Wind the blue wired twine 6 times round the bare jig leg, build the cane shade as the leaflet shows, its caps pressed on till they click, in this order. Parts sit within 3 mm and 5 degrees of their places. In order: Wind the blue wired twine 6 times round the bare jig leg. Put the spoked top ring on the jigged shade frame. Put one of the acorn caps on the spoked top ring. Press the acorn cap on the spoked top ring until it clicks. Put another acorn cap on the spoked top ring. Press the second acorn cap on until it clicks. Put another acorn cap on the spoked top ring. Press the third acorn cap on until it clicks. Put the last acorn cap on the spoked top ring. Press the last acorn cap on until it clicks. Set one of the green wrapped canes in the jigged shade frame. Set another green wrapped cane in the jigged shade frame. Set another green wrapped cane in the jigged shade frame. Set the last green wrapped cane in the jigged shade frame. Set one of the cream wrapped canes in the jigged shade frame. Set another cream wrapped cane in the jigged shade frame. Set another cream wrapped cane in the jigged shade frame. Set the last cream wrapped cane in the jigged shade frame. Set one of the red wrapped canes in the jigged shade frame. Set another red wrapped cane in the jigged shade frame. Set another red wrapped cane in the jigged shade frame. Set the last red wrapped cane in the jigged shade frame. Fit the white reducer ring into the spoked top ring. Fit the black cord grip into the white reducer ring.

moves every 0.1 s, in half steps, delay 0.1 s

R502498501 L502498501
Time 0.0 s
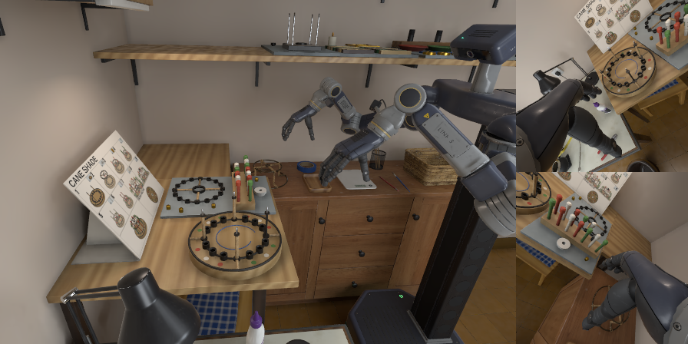C526 R544609548500600500400500492096t515488623i521606624m504606625r487607622l472604602e614605595 L558590422500600500600500508096t515512623i521394624m504394625r487393622l472396602e630582377

Lm500502500
Li498500500m500519499r500511501l500502501
Li496500500m500544485r500542494l502524507
Li495500500m501556462r502564467l506554496
Lm502543456r503553448l507562468
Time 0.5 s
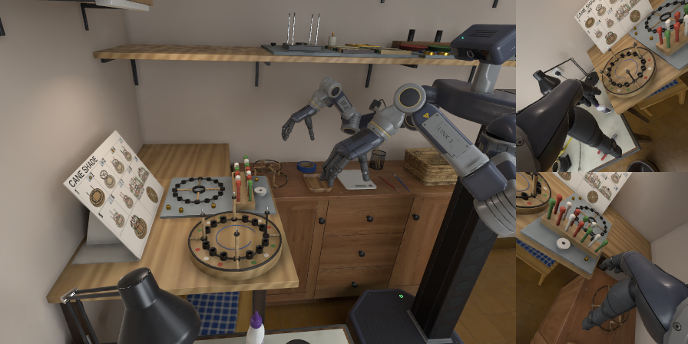C526 R544609548500600500400500492096t515488623i521606624m504606625r487607622l472604602e614605595 L557590422500600500600500508081t515512623i518394624m504437611r488435615l474421609e630582377

Li498500500m502520467r502525452l504540454
Lm501505486l502514464
Lm501502493
Lm500500495r500500498l501500497
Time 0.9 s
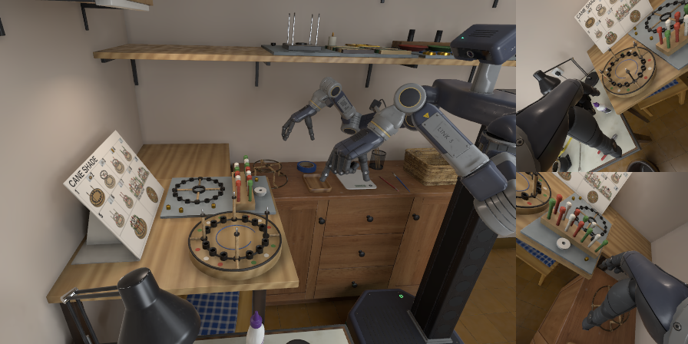C526 R544609548500600500400500492096t515488623i521606624m504606625r487607622l472604602e614605595 L558590422500600500600500508071t515512623i516395624m506457578r490460567l478462564e630582377

Rm500498500 Lr500500499l501500498
Ri498500500m500481499r500489501l500498501 Ll501500498
Ri496500500m500456485r500458494l502476507
Ri495500500m502444462r502436467l506446496 Ll500500498
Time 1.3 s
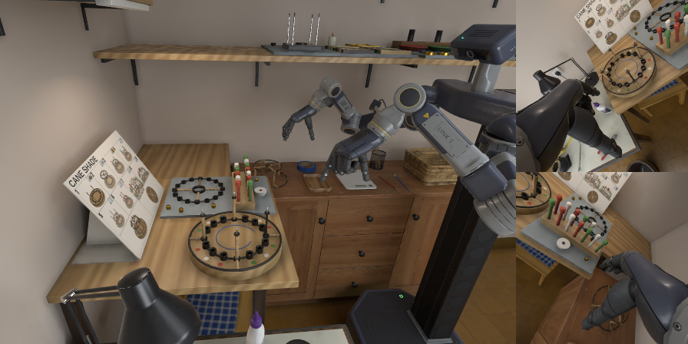C526 R544609548500600500400500492093t515488623i519606624m504586623r487592623l472599605e614605595 L557590422500600500600500508072t515512623i516395624m506457574r490460566l479462562e630582377

Ri496500500m502457456r503447447l507438468
Rm502480467r502475452l504460454
Rl502486464 Ll500499499
Rm500498493
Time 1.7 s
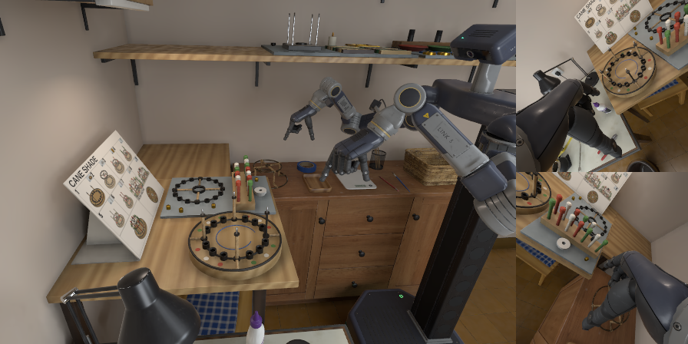C526 R544609548500600500400500492072t515488623i515605624m506543579r490540569l478538566e614605595 L558590422500600500600500508072t515512623i516395624m506457574r490460566l479462560e630582377

Rt500501500i500497501m500500495r500500498l501501493 Lt500499500i500501500
R514498486499496502500t500509501i500486501 L509500504499504502500t500491501i500509501
R528494466498488506500t500512501i500484501 L518502509500510504500t500489501i500511501
R542488445497480507500t500515501i500486500 L524504515502516507500t500485501i500516501
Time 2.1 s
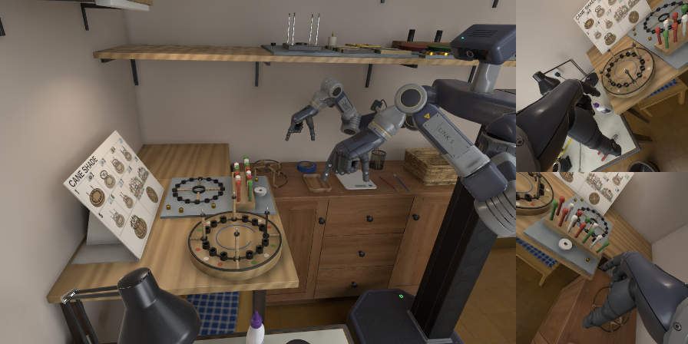C526 R547608545498600499401498488058t515495624i515593625m506543574r490540567l479539560e614606595 L559591423498600500600502504060t515505624i516403625m506457574r490460566l478461560e631584376

R551486432498474510500t500513500i500488500 L530506518502520507500t500487500i500514500
R554486424498472512500t500513500i500487500 L533506521501520509500t500487500i500514500
R554486424496472511500t500513500i500487500e492506488 L533506521501522509500t499487500i499513500
R553486426496474509500t500512500i500488500e488504487 L532506523501524509500t500487500i500513500
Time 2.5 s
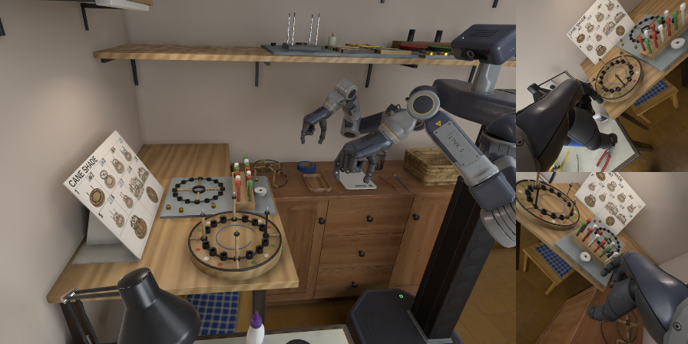C526 R558605529490599496406490468034t515511624i515578625m506543574r490540567l479539559e612608593 L565592427492600501599508488036t515489624i515420625m506457574r490460566l478461560e635590374

R552486430496474509500t500510500i500489500e486502482 L534508523503522510500t500489500i500512500
R545480442497478507500t500509500i500489500e483494483 L533508521503522510500t500491500i500505500
R533470459496484505500t500509500i500490500e480484486 L531506520502522507500t500492500i500504500
R521460474497490503500t500510500i500496500 L525504518500518504500t500498499i500504499r500500499
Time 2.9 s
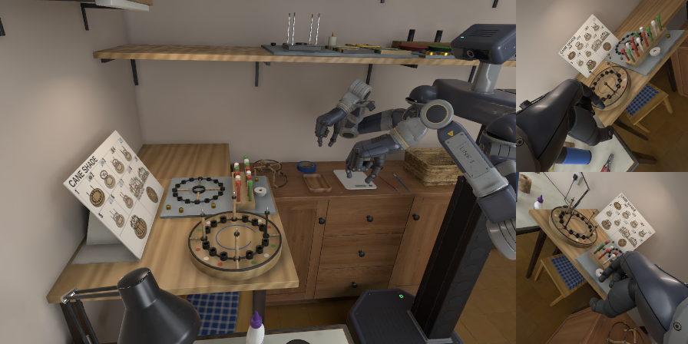C526 R567601515485599492413483454016t515523624i516565625m506543574r490540567l479539559e609607589 L572594432486599505595515472019t515477624i515430625m506457574r490460566l478461560e640597373

R511458489499494502500i500498500 L520504514500512504500t502486496i502519495m500500498r500500497l501500498
R505468498t500509498i501489497m500500499r500500498l500500499 L514502509500508504500t500497500i500503500m500500501r500500499l501500500
R504486500t500502500i500498500m500500501r500500499l500499500 Lt501486497i501511497m500500498r500500498l500500498
Rt501506498i501494498m501500500 Lt499505502i498491503m500500501r500500502l500500501
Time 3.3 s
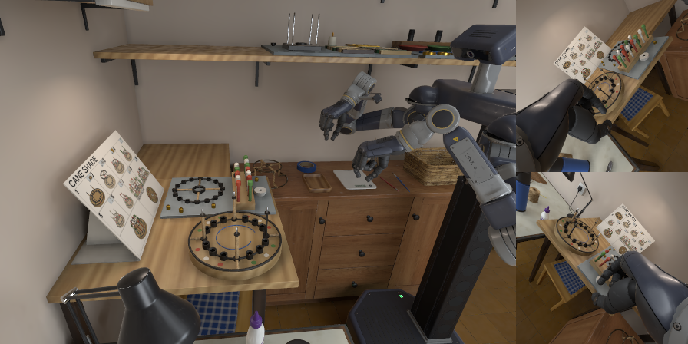C526 R568594514485598491414482451003t515532623i516557624m506543573r490540565l478539559e605602588 L574595434483598506592518466006t516469623i516439624m506457574r490460565l479461559e641600373

Rt502517494i503486494m500500498r500501498l500500498
Rt500502500i500499500m500501500r500500501l501500500
Rt501508498i501493498m500500498r500500498l501501499 Lm500500501
Rt499491503i498510503m500500502r500500502l501500502 Li500499500
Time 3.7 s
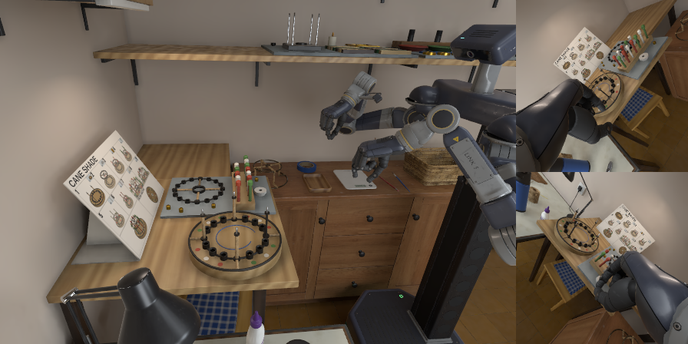C526 R568595514485598491414482451000t516538622i517553623m506544573r490540565l479539559e605602588 L574594434483598506592518466013t515473624i515433626m506457574r490460566l479461560e641600373

R503498503t499494502i498508502r500500501l500500501 L504498501
Rt499494502
Ri499503501 L504498501
hold
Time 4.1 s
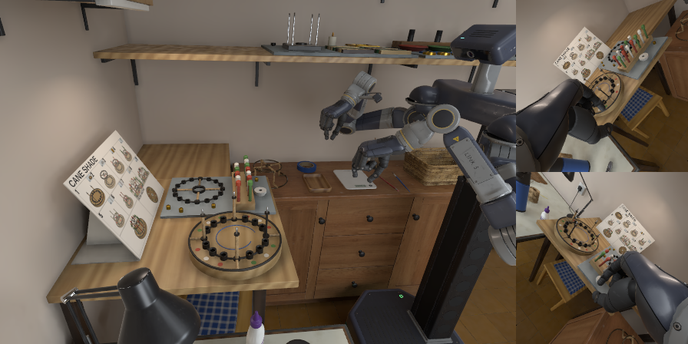C526 R568594514485598491414482451004t515533624i516561625m506544575r490540566l479539559e605602588 L574594434483598506592518466014t515474624i515433626m506457574r490460566l479461560e641599373

hold
R502500501 L502500501
R502510501e500510500 L502510501e501508498
R502528501e500528500 L504526501e501524498
R504542501e500542500 L504540501e500540500
R502548501e501548498 L502548501e499550502
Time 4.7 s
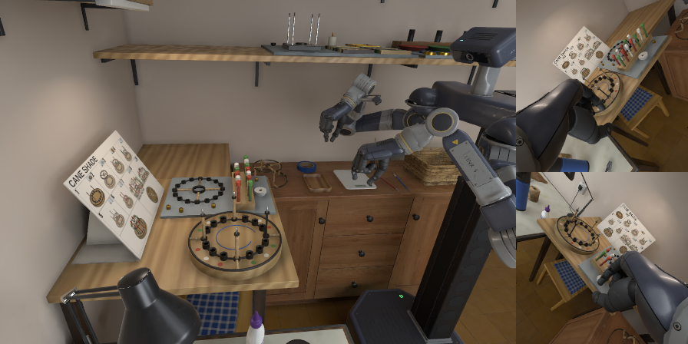C526 R568599514485598491414482451004t515533624i516561625m506544575r490540566l479539559e606608588 L575599434483598506592518466014t515474624i515433626m506457574r490460566l479461560e641605373

R502548501e503550499 L502550501e501550503
R502544501e503544499 L502544501e502544501
R504532501e498534499 L502532501e498534499
R504514501e494518498 L504516501e494520500
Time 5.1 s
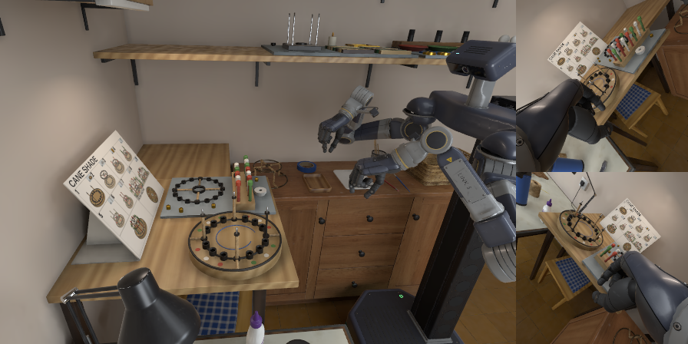C526 R568609514485598492414483451004t515533624i516561625m506544575r490540566l479539559e606617588 L574609434483598506592518466014t515474624i515433626m506457574r490460566l479461560e642614373

Le496506500
hold
hold
L502500501
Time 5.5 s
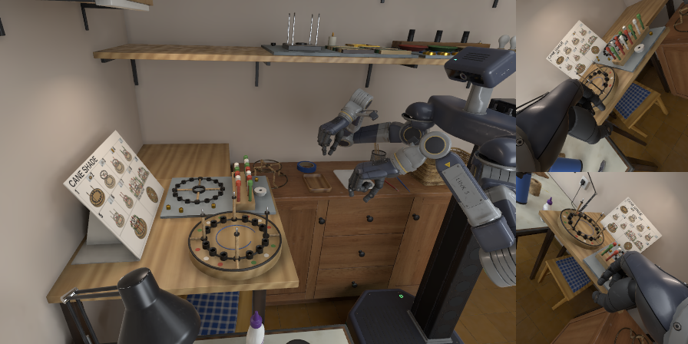C526 R568610514485598491414482451004t515533624i516561625m506544575r490540566l479539559e605618588 L574610434483598506592518466014t515474624i515433626m506457574r490460566l479461560e641615373

hold
B504501500
B513505501
B523509502
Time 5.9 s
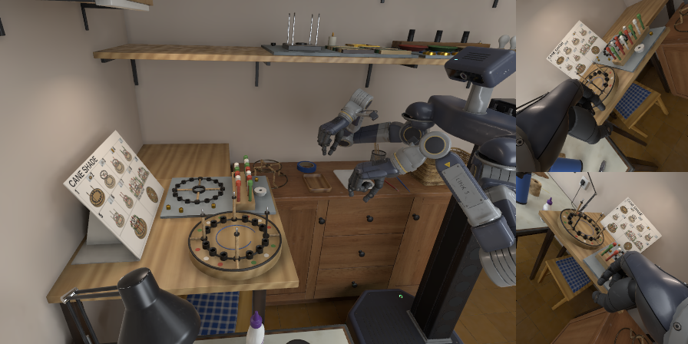C526 R567610513484598491415482451004t515533624i516561625m506544575r490540566l479539559e603618587 L573610433483598505592518466014t515474624i515433626m506457574r490460566l479461560e639615372

B533512502
B541514502
R497502497 B547516503
B550518504
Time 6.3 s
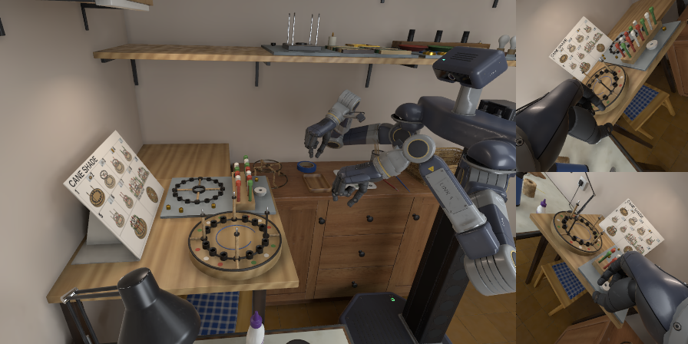C526 R549610504485598491415482451004t515533624i516561625m506544575r490540566l479539559e586618579 L556610425483598506593518466014t515474624i515433626m506457574r490460566l479461560e623615364

B552519504
B551518503
B547517503
B542515503
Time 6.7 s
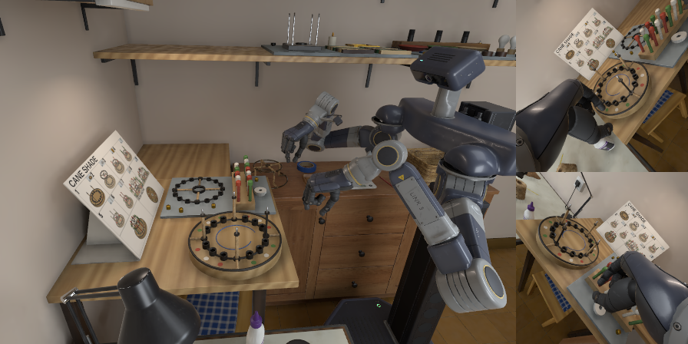C526 R527611493485598491415483450004t515533624i516561625m506544575r490540566l479539559e563618568 L534611413484598506593517467014t515474624i515433626m506457574r490460566l479461560e603615354

B535512502
L507496503500500500500 B526509501
L507496505 B516506501
hold
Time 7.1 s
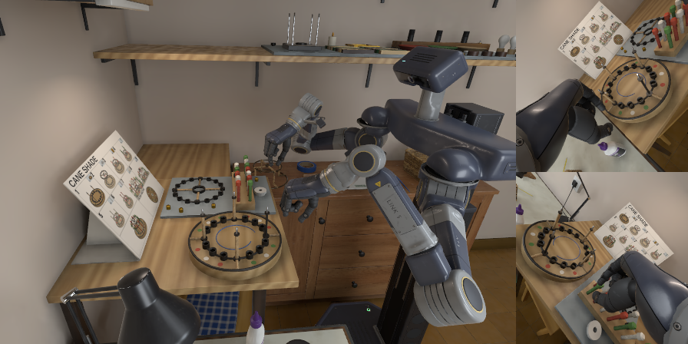C526 R515611487485599491416483449004t515533624i516561625m506544575r490540566l479539559e551618562 L523611407484599506593517468014t515474624i515433626m506457574r490460566l479461560e592615348

hold
hold
hold
hold
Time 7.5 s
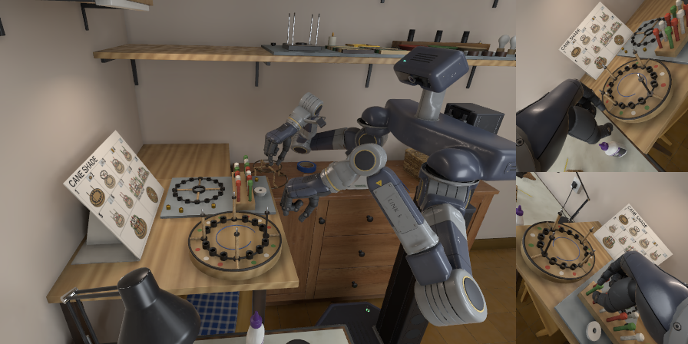C526 R516610487485598491416482449004t515533624i516561625m506544575r490540566l479539559e551618562 L524610407483598505593518468014t515474624i515433626m506457574r490460566l479461560e592615348

hold
hold
hold
R504500500 L501498503500502500500
